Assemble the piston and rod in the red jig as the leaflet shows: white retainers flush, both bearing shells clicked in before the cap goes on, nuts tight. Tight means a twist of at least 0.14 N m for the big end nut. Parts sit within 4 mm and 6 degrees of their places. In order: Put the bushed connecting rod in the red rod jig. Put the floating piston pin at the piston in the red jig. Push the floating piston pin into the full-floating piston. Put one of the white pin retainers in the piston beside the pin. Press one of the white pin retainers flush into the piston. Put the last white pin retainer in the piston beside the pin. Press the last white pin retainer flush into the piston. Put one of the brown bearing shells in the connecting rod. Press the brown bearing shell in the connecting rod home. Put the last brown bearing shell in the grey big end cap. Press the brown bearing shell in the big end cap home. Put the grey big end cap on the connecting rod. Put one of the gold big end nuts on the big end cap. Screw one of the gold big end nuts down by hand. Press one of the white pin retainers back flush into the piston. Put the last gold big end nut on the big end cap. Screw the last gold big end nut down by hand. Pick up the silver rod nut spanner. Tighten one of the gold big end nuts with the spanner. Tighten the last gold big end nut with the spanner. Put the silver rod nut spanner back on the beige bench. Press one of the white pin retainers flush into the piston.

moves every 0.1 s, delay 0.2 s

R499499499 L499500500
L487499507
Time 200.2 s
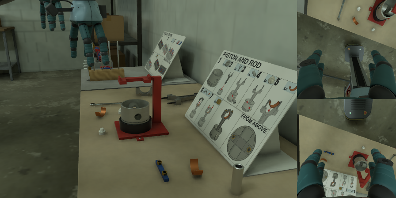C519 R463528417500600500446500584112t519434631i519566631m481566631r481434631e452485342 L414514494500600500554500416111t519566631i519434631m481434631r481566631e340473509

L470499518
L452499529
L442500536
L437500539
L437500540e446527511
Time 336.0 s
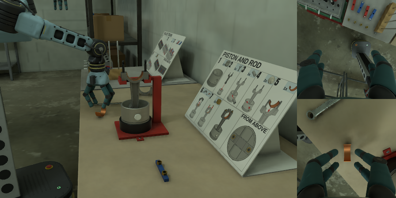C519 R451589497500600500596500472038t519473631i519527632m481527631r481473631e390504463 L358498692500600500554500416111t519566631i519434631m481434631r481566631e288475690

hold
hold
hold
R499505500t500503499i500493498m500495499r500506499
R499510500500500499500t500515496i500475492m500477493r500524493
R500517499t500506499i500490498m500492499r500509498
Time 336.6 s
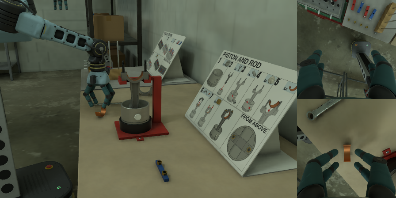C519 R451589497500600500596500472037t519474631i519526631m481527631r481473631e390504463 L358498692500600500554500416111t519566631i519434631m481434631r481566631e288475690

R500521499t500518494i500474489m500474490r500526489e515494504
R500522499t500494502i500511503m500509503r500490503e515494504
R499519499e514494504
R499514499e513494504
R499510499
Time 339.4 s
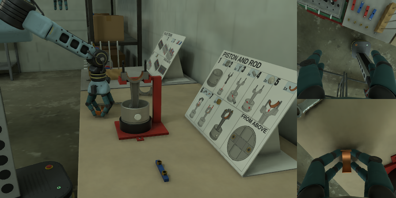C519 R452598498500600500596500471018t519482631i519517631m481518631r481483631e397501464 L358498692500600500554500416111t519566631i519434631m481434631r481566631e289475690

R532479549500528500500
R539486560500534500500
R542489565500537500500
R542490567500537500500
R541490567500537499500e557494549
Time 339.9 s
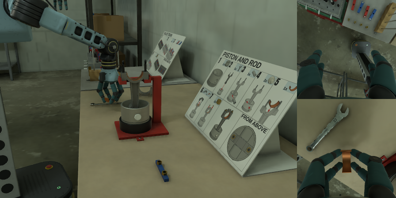C519 R462589513500600500583500444018t519482631i519517631m481518631r481483631e406500469 L358498692500600500554500416111t519566631i519434631m481434631r481566631e289475690

R541490568500538499500e551494554
R542490567500538499500e548493559
R542490567500538499500
R543490567500538498500
R542492566500537498500
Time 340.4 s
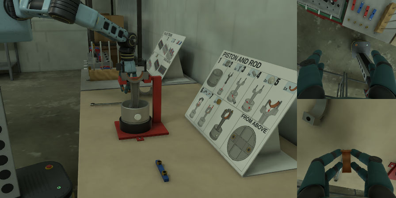C519 R480585541499600499541500409018t519482631i519517631m481518631r481483631e431498493 L358498692500600500554500416111t519566631i519434631m481434631r481566631e288476690

R539495562500534498500
R529501548501526499500
R518507531501517499500
R508508515
hold
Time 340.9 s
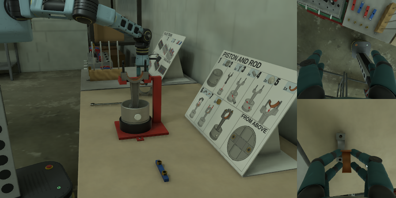C519 R493585563499600499501499400018t519482631i519517631m481518631r481483631e440501517 L358498692500600500554500416111t519566631i519434631m481434631r481566631e288476690

hold
R500501499500501499500
hold
hold
hold
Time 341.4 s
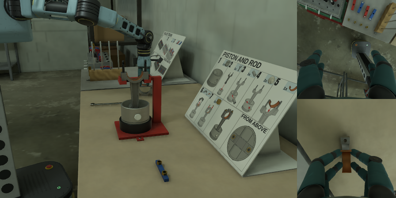C519 R494586565500600500497500400018t519482631i519517631m481518631r481483631e440502519 L358498692500600500554500416111t519566631i519434631m481434631r481566631e288476690

R499499499
hold
R499498498
hold
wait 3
R499501500500500499500
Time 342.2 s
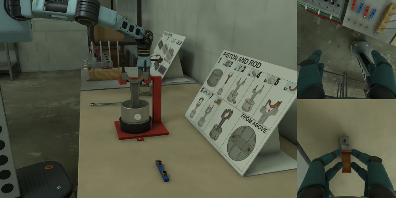C519 R494586565500600499497499400018t519482631i519517631m481518631r481483631e440502519 L358498692500600500554500416111t519566631i519434631m481434631r481566631e288476690

R500503501500500498500
R500509502
R501514503500500497500
R500518502
R500519501
R499517500
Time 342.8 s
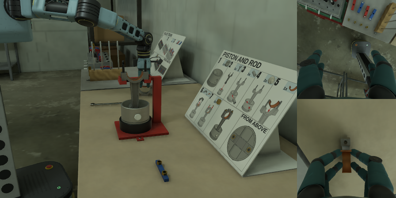C519 R495589565502600499497499400018t519482631i519517631m481518631r481483631e440503520 L358498692500600500554500416111t519566631i519434631m481434631r481566631e288476690

R499514499e500506508
R499509499
R499506499
hold
hold
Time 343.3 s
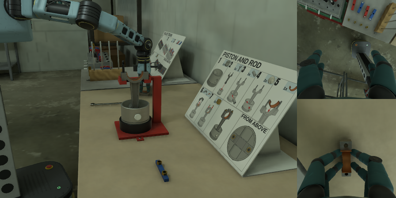C519 R495595565503600499497499400018t519482631i519517631m481518631r481483631e440506522 L358498692500600500554500416111t519566631i519434631m481434631r481566631e288476690

hold
R499500499
hold
Ri500497499
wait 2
Rt500498500i500501500m500501500r500499500
Ri500503501
hold
Rt500499500i500503501m500501500r500499500
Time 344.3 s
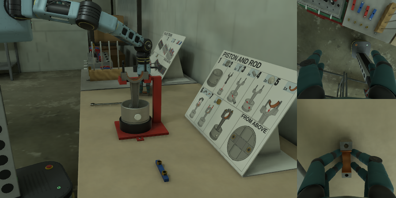C519 R495596566503600499497499400019t519482631i519517631m481518631r481483631e440506522 L358498692500600500554500416111t519566631i519434631m481434631r481566631e288475690

Rt500498500i500503501
Ri500503501
Rt500498500i500503501m500501500r500499500
Rt500497500i500503501m500502500
Rt500497500
Rt500497500i500503500m500502500r500499499
Rt500497500i500503500m500502500
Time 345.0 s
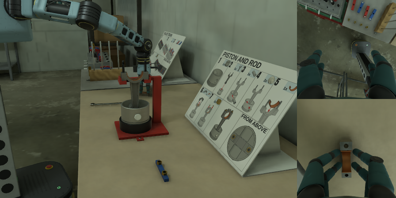C519 R495596566503600499497499400029t519477631i519523633m481520631r481480631e440506522 L358498692500600500554500416111t519566631i519434631m481434631r481566631e288475690

Rt500497500m500502500r500499500
Rt500497500i500503500m500502500r500498500
Ri500503500m500502500r500497500
Ri500522500m500506500r500492500
R499496499i500522500
R499493500i500521499m500504500
R501489502500500498500i500514499
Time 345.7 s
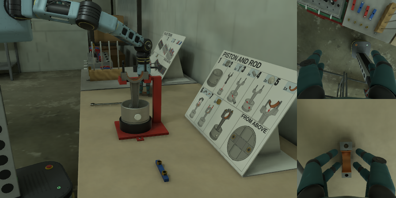C519 R495596566503600499497499400046t519472631i519535633m481526631r481475631e440506522 L358498692500600500554500416111t519566631i519434631m481434631r481566631e288475690

R503487505500500496500i500511499
R506488510500500493500i500508500
R509492514500499489500i500507499
R510497517500499488500i500507499
R510501517500499488500i500507499
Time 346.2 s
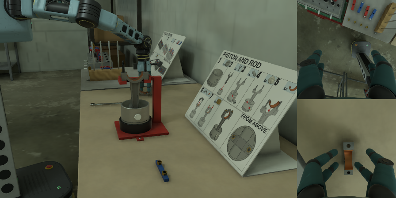C519 R497592568509600499497500400068t519472631i519556633m481528631r481472631e440504522 L358498692500600500554500416111t519566631i519434631m481434631r481566631e288475690

R507505513500499491500
R503509507500500494500i500506499
R501510502
R500510500
R499508499
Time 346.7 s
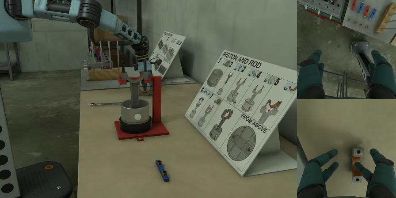C519 R500593573520598499498500400076t519472631i519564631m481528631r481472631e440504525 L358498692500600500554500416111t519566631i519434631m481434631r481566631e288475690

R499507499
R499507499
R499509499m500501501
R499510499m500501502
R499510499m500501503
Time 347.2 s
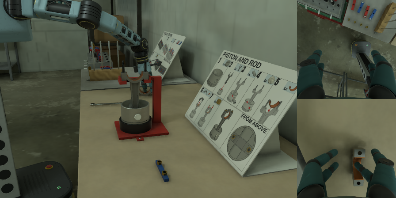C519 R500595573521598499497499400078t519472631i519566631m481528630r481472631e440506526 L357498692500600500554500416111t519566631i519434631m481434631r481566631e288475690

Rm500499503
Rm500498503
hold
Rm500499503
R500507499m500500502
R500504499m500501502
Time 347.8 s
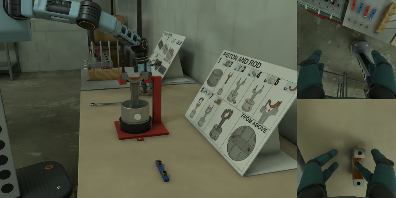C519 R500595573520598497498498400078t519472631i519566631m481527631r481472631e440506527 L357498692500600500554500416111t519566631i519434631m481434631r481566631e288475690

R500499499m500502501
R499494499m500503501e501492494
R499490499m500503500
R499487499502500499500m500503499
Rm500500498
R499493499m500498499
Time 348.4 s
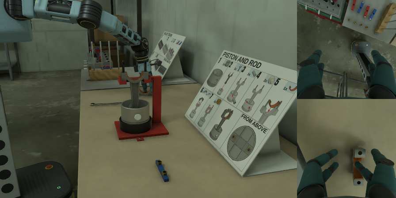C519 R500594573520598498498499400078t519472631i519566631m481529632r481472631e440505526 L358498692500600500554500416111t519566631i519434631m481434631r481566631e288475690

hold
hold
hold
hold
R499494499t500487500i500484502m500512500r500488500
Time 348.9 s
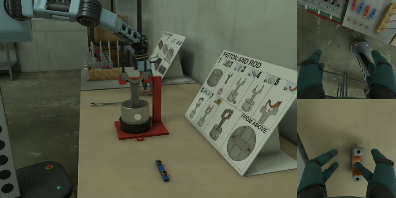C519 R500592573521598500498500400078t519472631i519566631m481529631r481472631e440503524 L358498692500600500554500416111t519566631i519434631m481434631r481566631e288475690

R498487499500499499500t500475500i500487500m500524500r500476500
R495478500500493496500t500469501i500500499m500534500r500466500
R490473500500486491500t500476500i500507499
R483477500502474483500t500485499m500517499
R476483501505464477500i500504500e487493445 Le501499500
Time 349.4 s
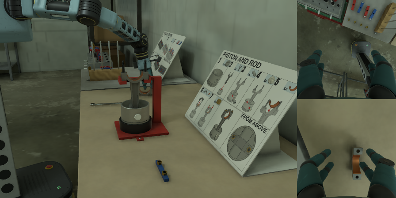C519 R499588573523597500501500400095t519446632i519557631m481553632r481447632e440499520 L358498692500600500554500416111t519566631i519434631m481434631r481566631e288476690

R471488503509456473500e480504436
R469490504512453472500e474512435
R469491504516452473500r500499500e470511438
R470491504520451474500e469509446
R470493503523451477500
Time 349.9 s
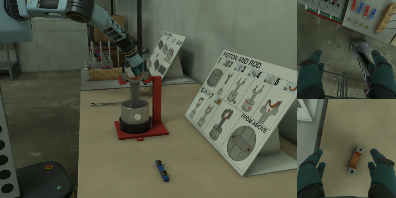C519 R492582574544587521543500410112t519436631i519564631m481564631r481437631e436498502 L357498692500600500554500416111t519566631i519434631m481434631r481566631e288476690

R470494503526451480500
R472493502528451483500e492498490
R474492501530452486500e502505504
R476495499526457491500e506513510
R479497498521465495500e508517514
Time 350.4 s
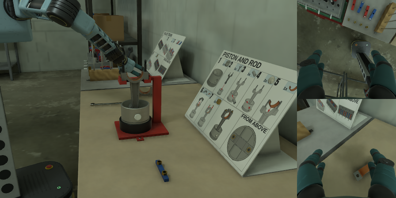C519 R482578577537559571589500454112t519436631i519564631m481564631r481436631e427500487 L357498692500600500554500416111t519566631i519434631m481434631r481566631e288475690

R485499498514477498500e507516512
Re504509508
hold
hold
hold
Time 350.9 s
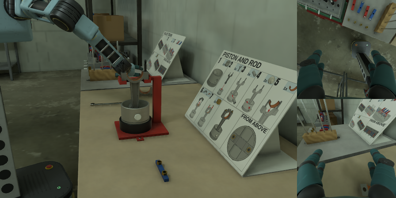C519 R474576578504535594600500496112t519436631i519564631m481564631r481436631e429505490 L358498692500600500554500416111t519566631i519434631m481434631r481566631e288475690

hold
hold
hold
R500500500
R500500501
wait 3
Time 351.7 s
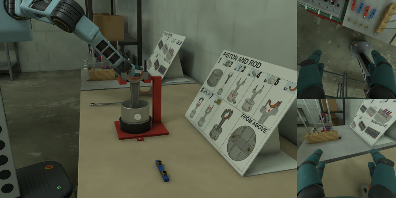C519 R474577578504534594600500496112t519436631i519564631m481564631r481436631e429505491 L358498692500600500554500416111t519566631i519434631m481434631r481566631e288475690

hold
B502496500
B507485501
B513470503
B518459504
B520455504
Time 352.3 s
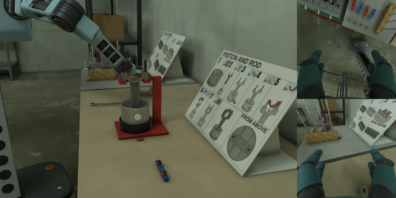C519 R475576577504534594600499496112t519436631i519564631m481564631r481436631e431505490 L358498692500600500554499416111t519566631i519434631m481434631r481566631e290475689

B518459503
B513471502
B506487501
hold
hold
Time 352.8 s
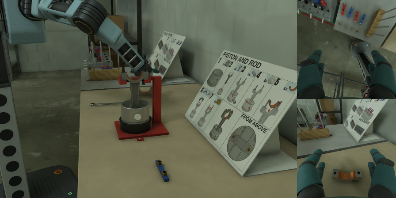C519 R496578565502534594600500497112t519436631i519564631m481564631r481436631e451505478 L379498677499600500555501417111t519566631i519434631m481434631r481566631e307476676

hold
hold
hold
hold
hold
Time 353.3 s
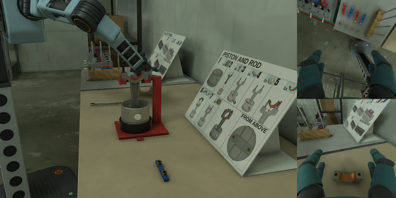C519 R495577567502534594600500498112t519436631i519564631m481564631r481436631e451505479 L377498679500600500556500417111t519566631i519434631m481434631r481566631e308475676

hold
hold
hold
hold
hold
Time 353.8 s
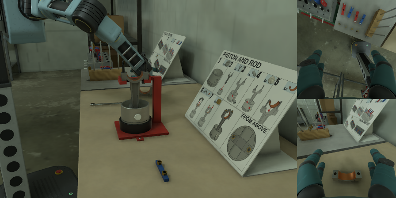C519 R495576567502534594600500498112t519436631i519564631m481564631r481436631e451505479 L377498679500600500556500417111t519566631i519434631m481434631r481566631e307475676

hold
R499511499
R499521498
R499521498
R499513498
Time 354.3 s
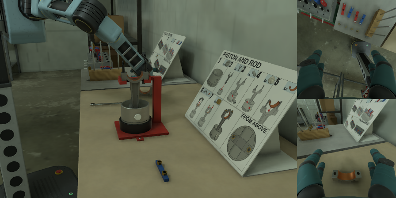C519 R495578566502534594600500498112t519436631i519564631m481564631r481436631e452506480 L377498679500600500556500417111t519566631i519434631m481434631r481566631e307475676

R499505499
hold
hold
hold
R499505500t500505500i500495500m500495500r500505500
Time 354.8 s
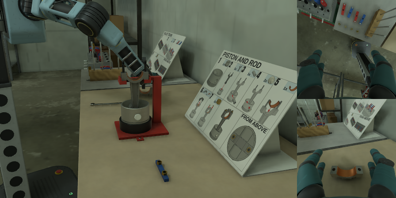C519 R495583566502534594600500498112t519436631i519564631m481564631r481436631e452508482 L377498679500600500556500417111t519566631i519434631m481434631r481566631e307475676

R499511500t500511503i500485504m500485504r500516504
R499518500500501500500t500504500i500496500m500496500r500504500
R499522500t500512502i500482503m500482503r500518503
R499521499t500524501i500463499m500463499r500537499
R499519500t500505501i500494501m500493501r500507501
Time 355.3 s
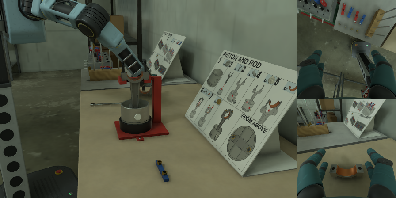C519 R495586566503534594600500497096t519443632i519555633m481556633r481445633e453511484 L377498679500600500556500417111t519566631i519434631m481434631r481566631e308475676

R499516499t500490498i500514497m500509497r500491497
R499515499499500501500m500510497r500490497
Rm500509497r500490497
Rt500496499m500504499r500496499
Ri500503499m500499500r500499500
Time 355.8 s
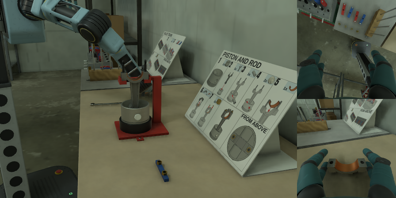C519 R495592566503534594600500497090t519445632i519552633m481557632r481444632e453514487 L377498679500600500556500417111t519566631i519434631m481434631r481566631e308475676

Rm500498501r500502501
hold
Rr500501500
Rt500493499i500504500m500493500r500507500
Rt500482494i500511497m500484502r500516502
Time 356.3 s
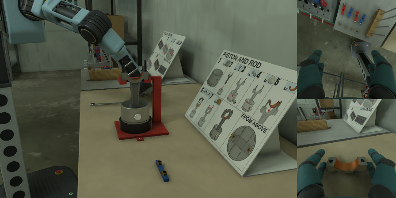C519 R495593566503534594600500497101t519441631i519559631m481559631r481440631e453515487 L377498679500600500556500417111t519566631i519434631m481434631r481566631e307475676

Rt500476490i500518493m500479503r500522503
Rt500475486i500520490m500478501r500521501
Rt500482488i500517491m500478501r500522501
Ri500512493
Rt500496497i500508495
